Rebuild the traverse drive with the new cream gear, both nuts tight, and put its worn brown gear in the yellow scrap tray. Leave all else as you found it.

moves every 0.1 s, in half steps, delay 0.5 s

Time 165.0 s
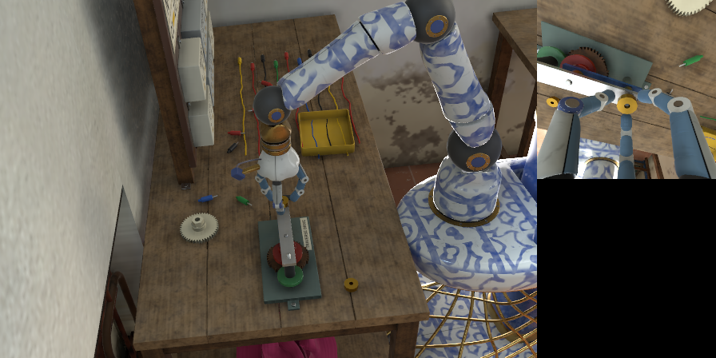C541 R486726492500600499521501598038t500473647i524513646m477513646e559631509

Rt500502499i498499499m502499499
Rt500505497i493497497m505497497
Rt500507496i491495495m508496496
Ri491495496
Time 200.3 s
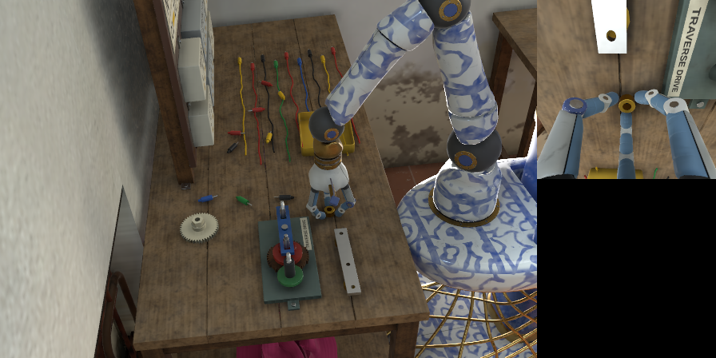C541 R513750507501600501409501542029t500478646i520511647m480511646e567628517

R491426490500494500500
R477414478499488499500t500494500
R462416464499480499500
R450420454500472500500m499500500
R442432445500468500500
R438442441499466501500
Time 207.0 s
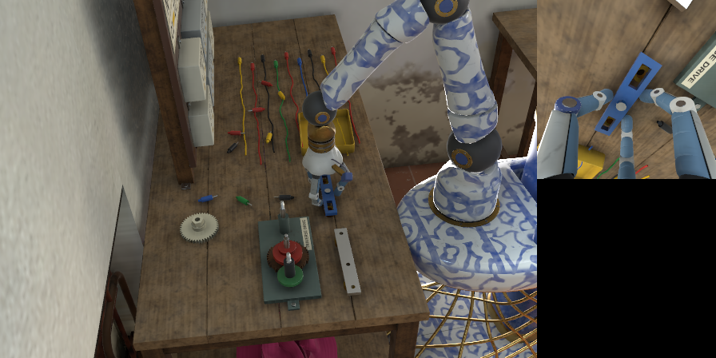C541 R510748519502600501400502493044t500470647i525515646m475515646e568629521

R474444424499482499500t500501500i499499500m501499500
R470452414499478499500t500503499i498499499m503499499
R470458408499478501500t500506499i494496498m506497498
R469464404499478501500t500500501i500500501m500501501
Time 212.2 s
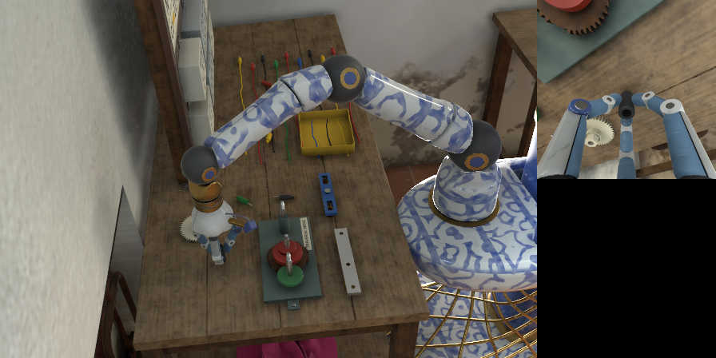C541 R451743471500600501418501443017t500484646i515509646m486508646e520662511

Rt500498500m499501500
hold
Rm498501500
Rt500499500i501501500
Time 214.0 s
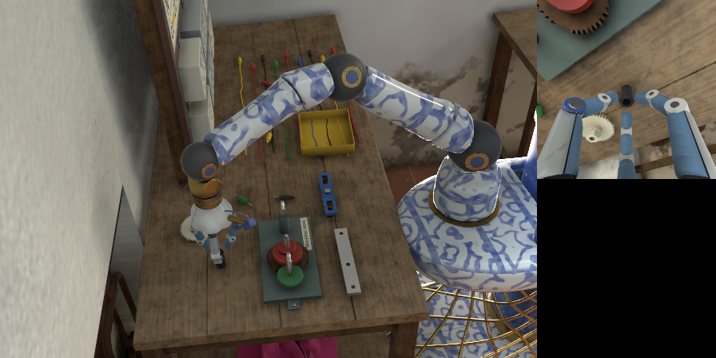C541 R451738471500600501417500444033t500475646i521512646m479512646e521660510

R555472495499544499500e545462505
R555478495499544499500
R555480495499544499500
R554484494500542500500
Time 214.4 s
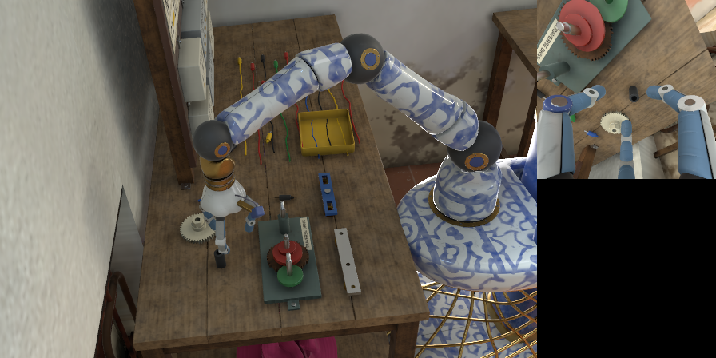C541 R460726470499600501406499465069t500457647i537521646m464521647e530650511

R554488494500542500500
R553494495499542499500
R550502495500540497500
R537520496499528499500
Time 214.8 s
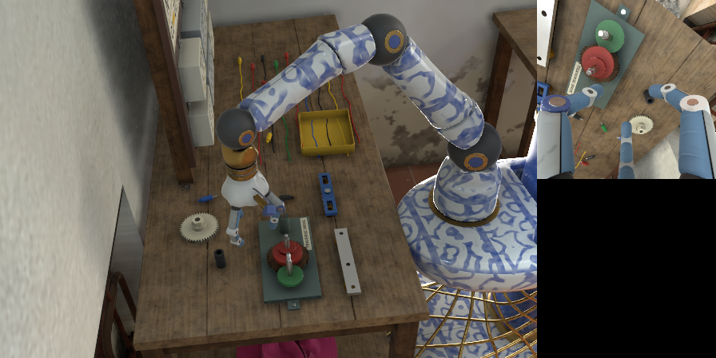C541 R472721469500600500400500498072t500456647i538522646m462522646e540641511

R520536498499516499500
R507554502
R500566500
R499568499
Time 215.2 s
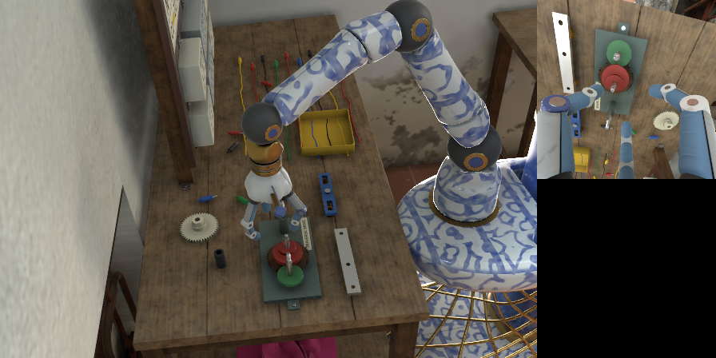C541 R483718468499600500404499529072t500456647i538522646m462522646e551634509

R500566500
R501550501
R500532500t500503500i498499500m502499500
R500516500t500508500i493496500m507496500
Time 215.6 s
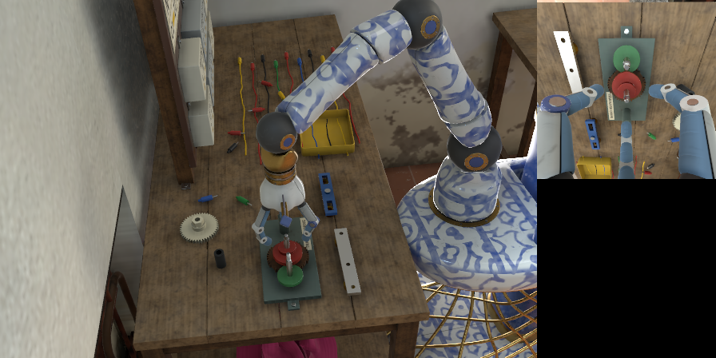C541 R489726468500600499410501543073t500456646i538522646m462522646e553633509

R500506500t500502500i498499500m502499500
Rt500505499i493496499m507496499e498502507
Rt500504500i497499500m503498500
Ri496498500m504498500
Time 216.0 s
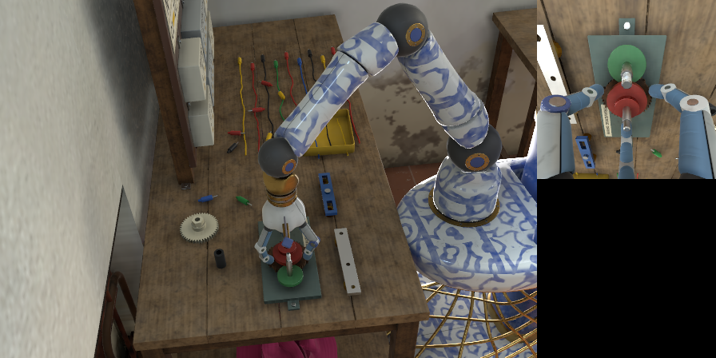C541 R488739467501600499409501542073t500456646i538522646m462522646e547637508

Rt500501500i500500501m501500500
Rt500503499i495497499m506497499
Rt500507498i489494497m512494497
Rt500510497i485492495m515492495
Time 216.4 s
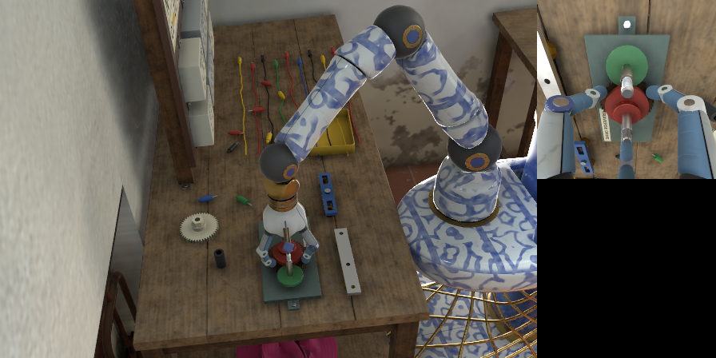C541 R488741467500600499409501542063t500460646i534520646m466519646e546637508

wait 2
R500476500i487493496
R500452500
R500430500
R500420500
R501418504500492500500
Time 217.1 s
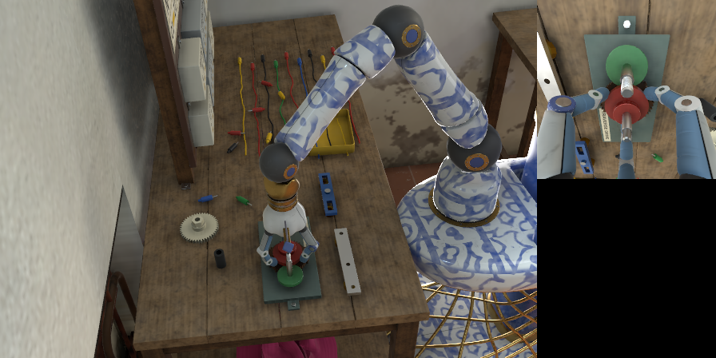C541 R488741467500600499409501542056t500464646i531518646m469518646e546637509

R502426511500478500500
R499446523501460499500
R500468530501446499500
R498482534500438500500
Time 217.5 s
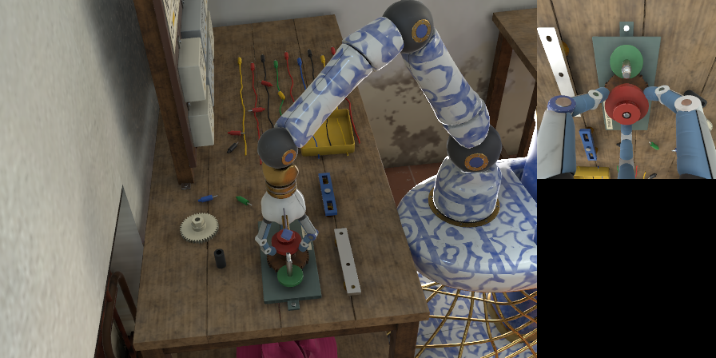C541 R488730467500600499409501542056t500464646i532518646m469518646e550635509

R500488535500436500500
R500492535500436500500e506498522
R501494534500436500500
R500498535501436499500
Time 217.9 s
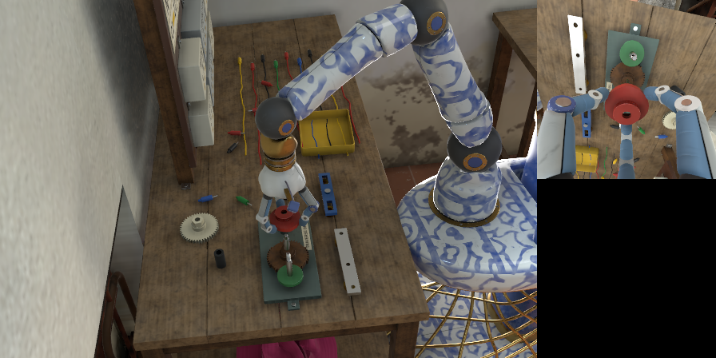C541 R488717471500600500403500522056t500464646i532518646m469518646e556632510

R501500534501436499500i486494496m513492496
R500504535501436499500
R500506535500438500500
R498512534500436500500
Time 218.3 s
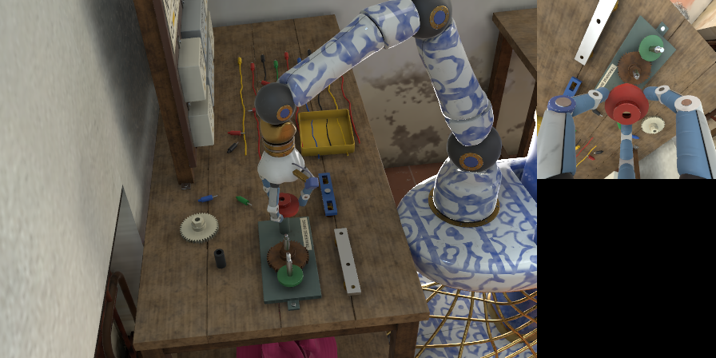C541 R488715478500600499403500476056t500464646i532518646m469518646e559631513

R500518533500440500500
R502534526500456500500
R501548516500472500500e484510521
R500544506501486499500e481510518
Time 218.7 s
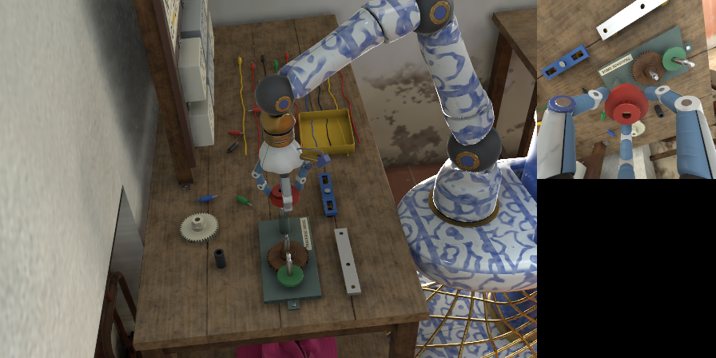C541 R488715486500600500425500434056t500464646i531518646m469518646e560631517

R501532501
R501516499
hold
hold
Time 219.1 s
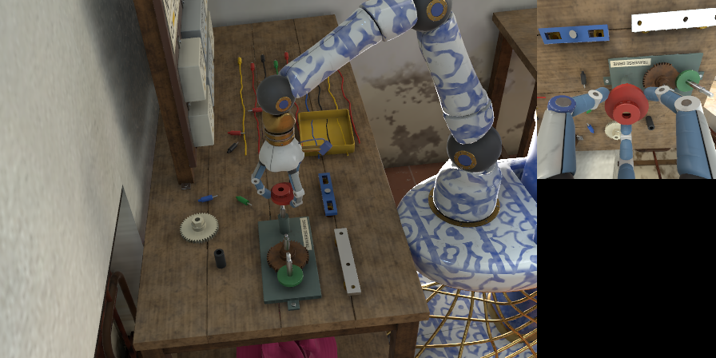C541 R488721492500600500454500411056t500464646i531518646m469517646e560631521

hold
hold
R500498500499500501500
R497502500
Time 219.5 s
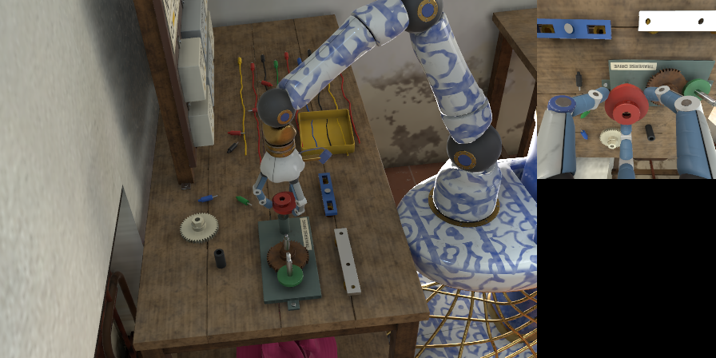C541 R488727492501600500458501409056t500464646i531518646m469517646e557633523

R497504500500500503500
R497508500
R500508500
R500510500
R500510500
R500510500
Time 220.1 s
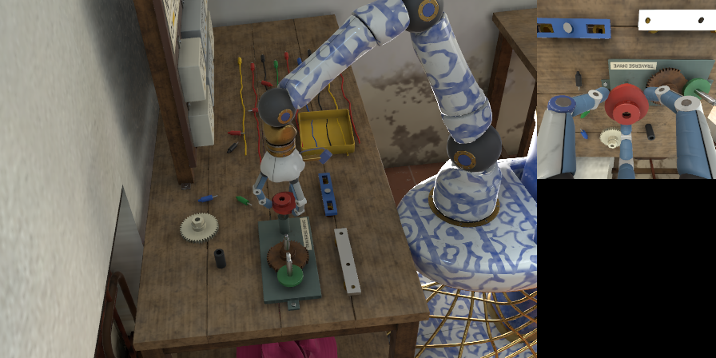C541 R488727492500600500458500409056t500464646i531518646m469517646e557633523

R500510500
R500510500
R500510500
R500510500
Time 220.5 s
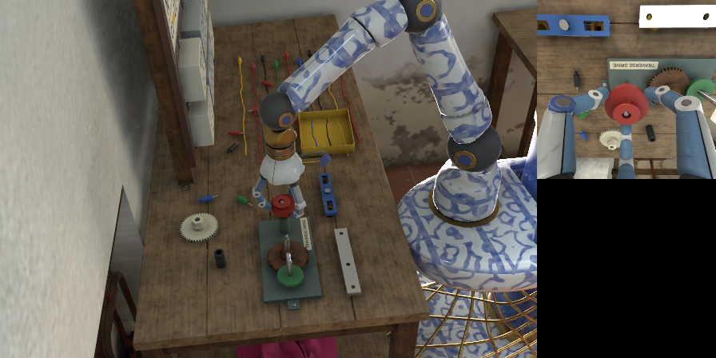C541 R488729492499600500458500409056t500464646i531518646m469517646e556633523

R501510499
R501510499
R500498500t500509498m514494496
hold
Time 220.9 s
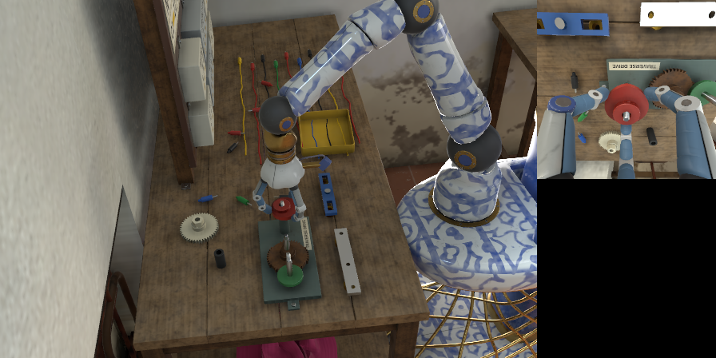C541 R488732492499600500458500409056t500464646i531518646m469517646e555634523

hold
hold
hold
hold
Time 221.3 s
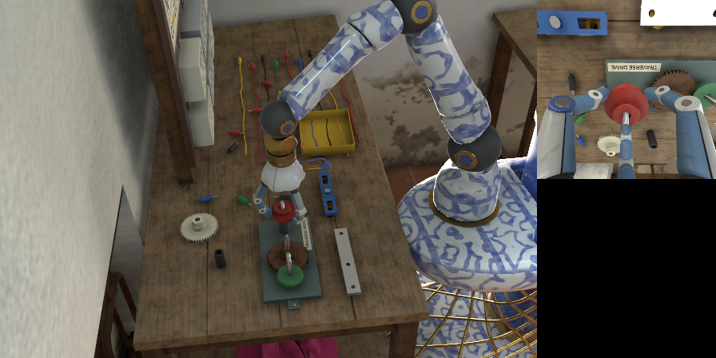C541 R488734492499600500458499409056t500464646i531518646m468517646e554634524

hold
R499500501
R500500500
hold
R501500499
R503500500
hold
R501502501
R500500503
hold
R499498501
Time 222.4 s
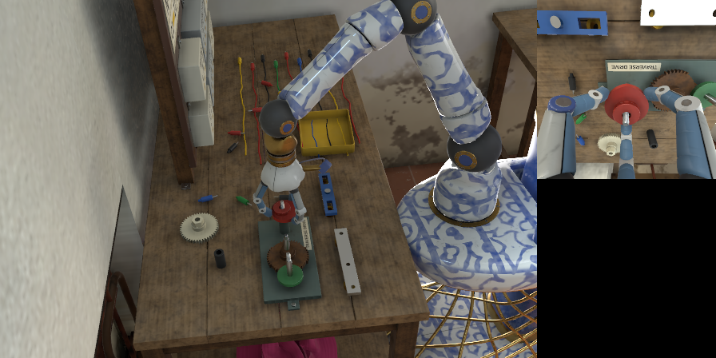C541 R488734492499600500458500409056t500464646i531518646m469518646e554634524

R497498500
hold
R499500499
hold
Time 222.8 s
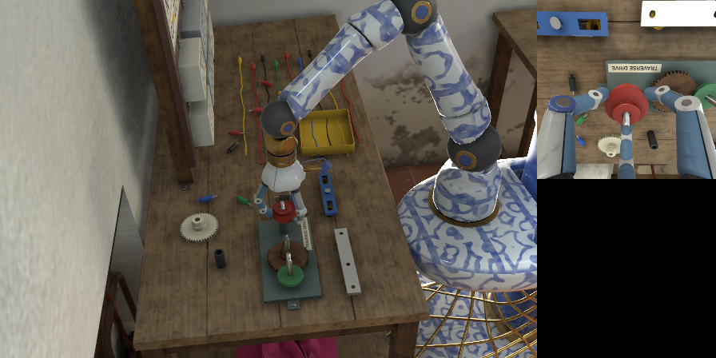C541 R488734492499600500458500409056t500464646i531518646m469518646e554634524

hold
R500498500
hold
hold
R500502500
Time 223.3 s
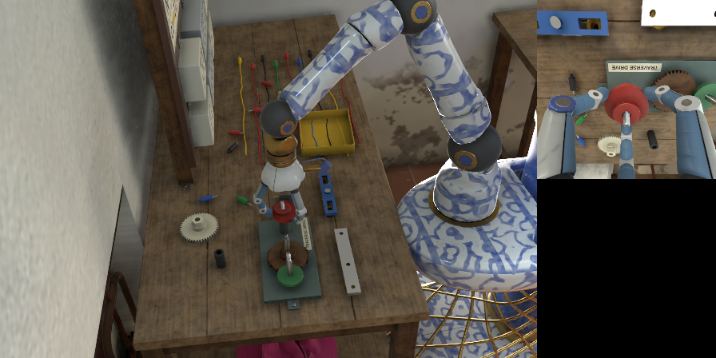C541 R488734492499600500458500409056t500464646i532518646m469518646e554634524

R500504500
R500508500
R500510500
R500510500m513492496
R500510500
R500508500
R500498500
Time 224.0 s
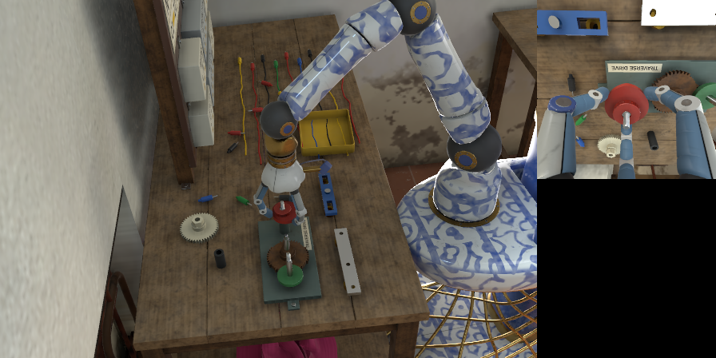C541 R488735492499600500458500409056t500464646i532518646m469518646e554634524

hold
hold
hold
hold
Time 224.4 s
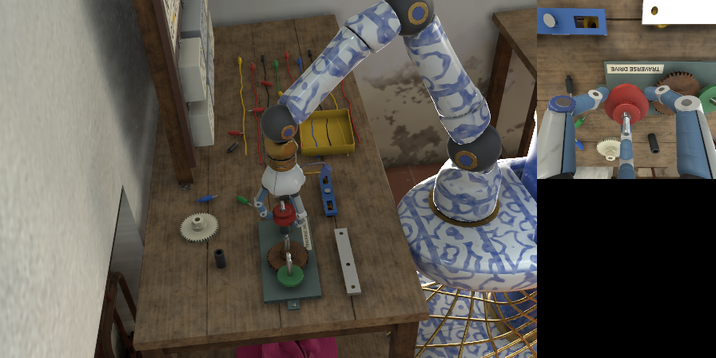C541 R488737492499600500458499409056t500464646i531518646m469517646e553635524

hold
R497500500
hold
R499500499
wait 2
R501502499
hold
R501500501
hold
R500498503
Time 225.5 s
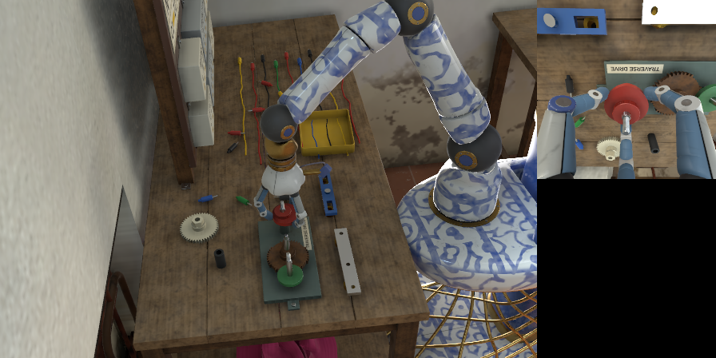C541 R488737492499600500458500409056t500464646i531518646m469517646e553635524

R499500501
R497498500
R497498500
R499500499
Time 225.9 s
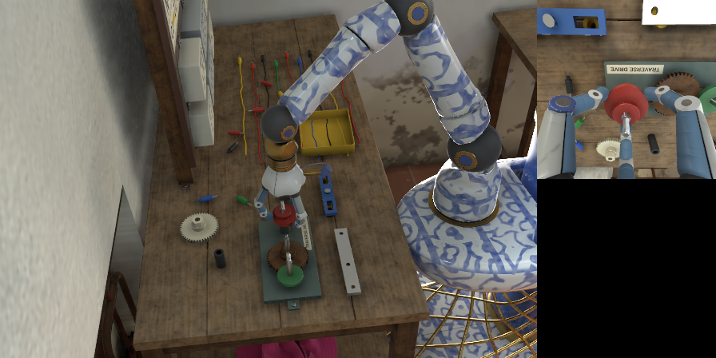C541 R488737492499600500458500409056t500464646i531518646m469517646e553635524

hold
R500498500
hold
hold
R500510500
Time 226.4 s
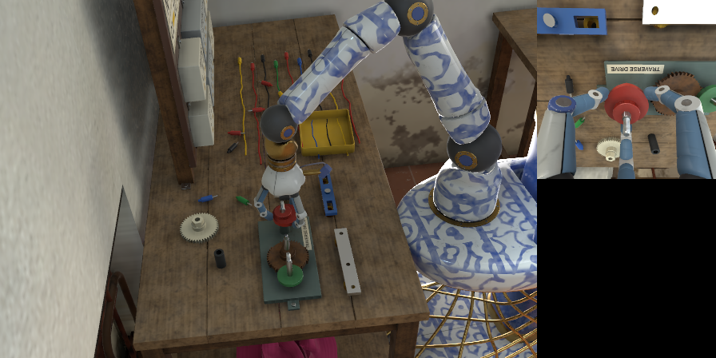C541 R488737492499600500458500409056t500464646i532518646m469517646e553635524

R500520500t500507498i489496497m510495497
R499516499t500502499i496499499m504498499
R500504500t500499500i501500500m499500500
Rt500499500i501501500m499501500
Rt500498500i502501500m499501500
Rt500498500i502501500m498501500
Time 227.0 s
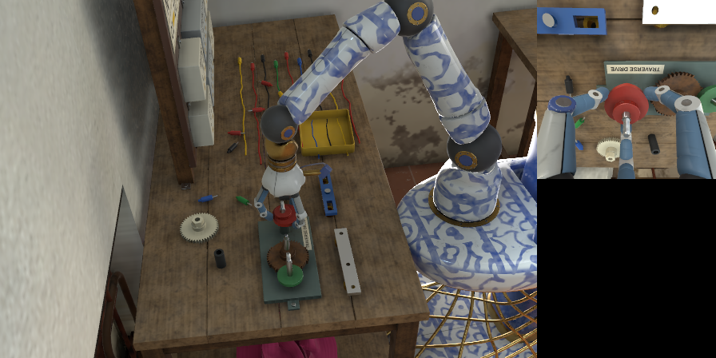C541 R488738492499600500458500409056t500464646i531518646m469517646e552635524

Rt500498500i502501500m498501500
Rm498502500
R500500500t500499500i501501500
hold
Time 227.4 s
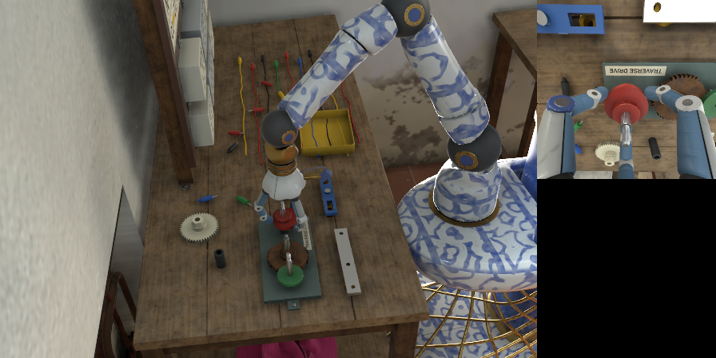C541 R488740492499600500458500409059t500462646i533518646m467518646e551636524

hold
R500474500
R500448500t500499500
R500424500
R500414497t500500501m501500500
R502420482499506499500t500504500i495498500m505497499
R502434460499516499500t500501500i500500501m501500500
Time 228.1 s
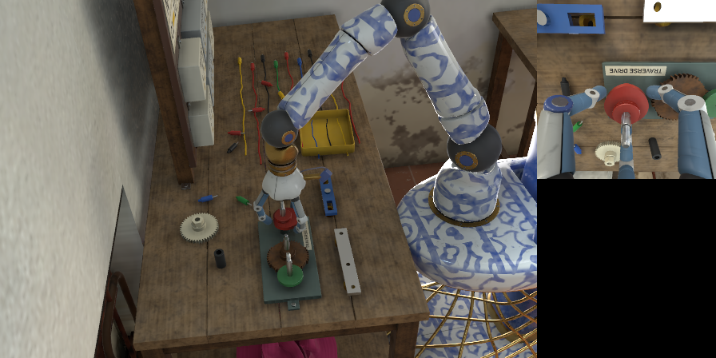C541 R488739492499600500458500409065t500460646i535520646m465520646e551636524

R502454434500526500500
R502472414500534500500
R503488405499538499500
R501498404499540499500m499500500
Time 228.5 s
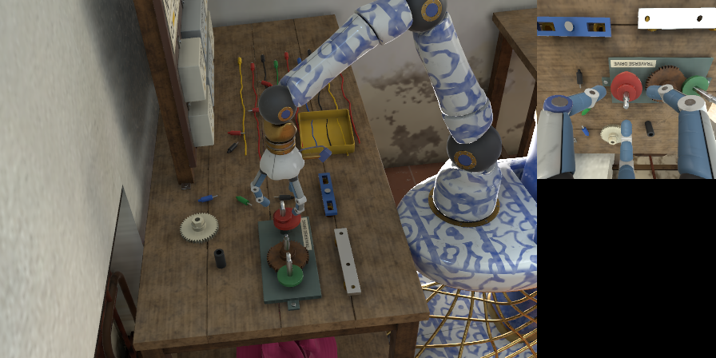C541 R488723491499600500457499410065t500459647i535520646m465520646e558632522

R503510405500540500500
R504524412500536500500e459520470
R503542435499526501500
R500558465497514500500
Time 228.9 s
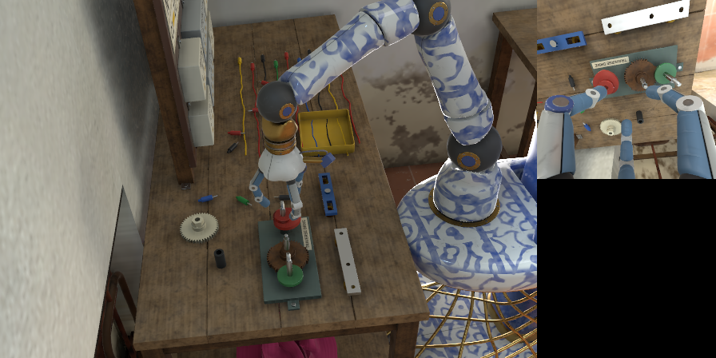C541 R489715477499600500440499420063t500460646i535520647m466520646e559631516

R502568487
R499574499
R499574501
R501570501
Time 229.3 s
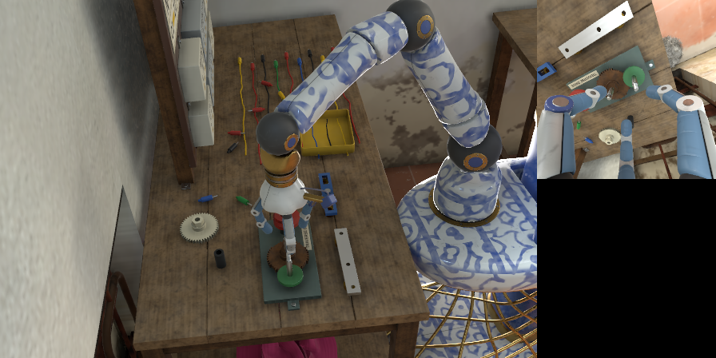C541 R489718457500600500420500440064t500460646i535520647m466520646e550635509

R501554501
R500536500
R500518500
hold
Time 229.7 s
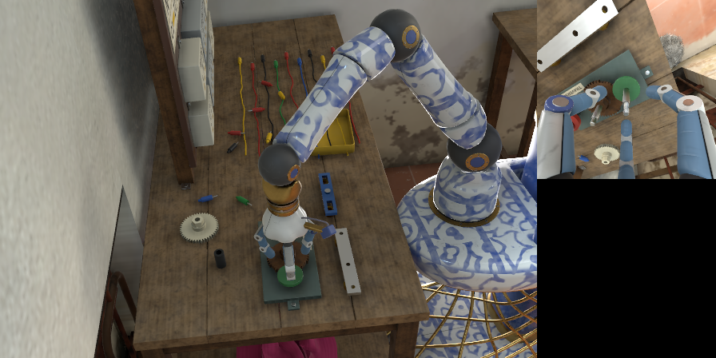C541 R489733454501600500418500443064t500460646i535520647m466520646e544638507

hold
Rt500502500i497498499m502499500
Rt500508500i495497499m507496500
Rt500510500i495498500m508495500
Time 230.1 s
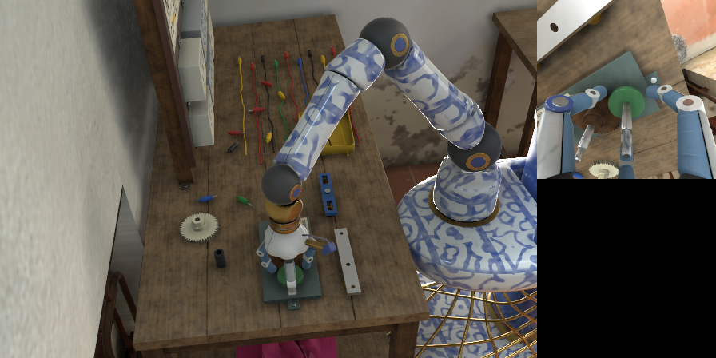C541 R489744454500600499418500443064t500460646i535520647m466520646e540642506

Rt500505500i496498500m504498500
R500500500t500499500i496498500
Rt500499500i496498500m499500500
Rt500505499i496498499m505497499
Rt500510498i491495497m511494497
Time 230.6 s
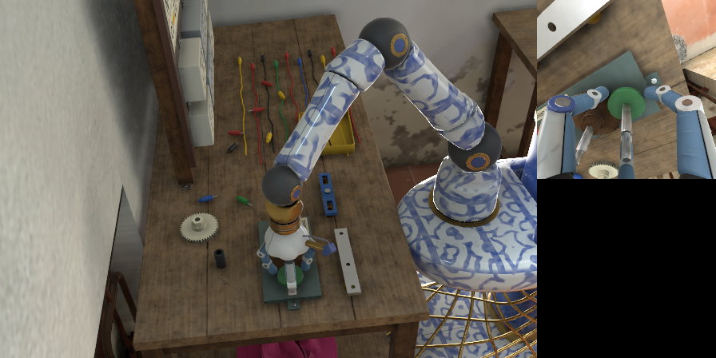C541 R489744454500600499418500443056t500465646i532518646m469518646e539642506

Rt500513496i487492495m516492495
Ri487492495
Rm514492495
Ri486492495
hold
R500496500
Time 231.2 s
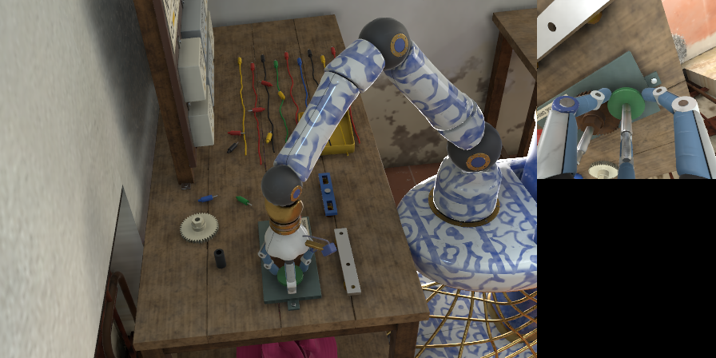C541 R489744454500600499418500443049t500468647i528517646m471516647e539642506

R500476500
R500452500
R500432500e525482510
R500420500e527482508
R500418500e527482505
R497424500e520486501
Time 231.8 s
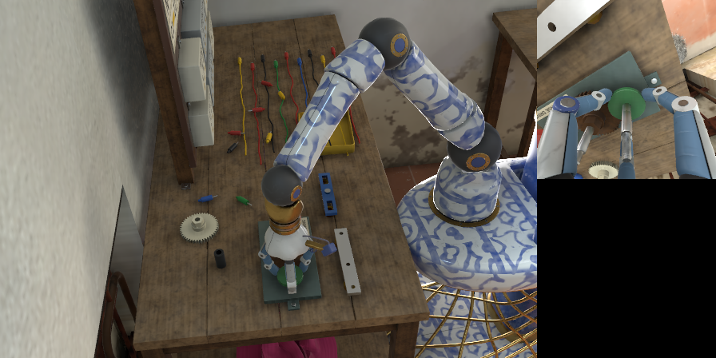C541 R489744454500600499418500443048t500469646i528516646m472516646e539642506

R477446499e497502497
R451472496e468522494
R422504492
R404530493
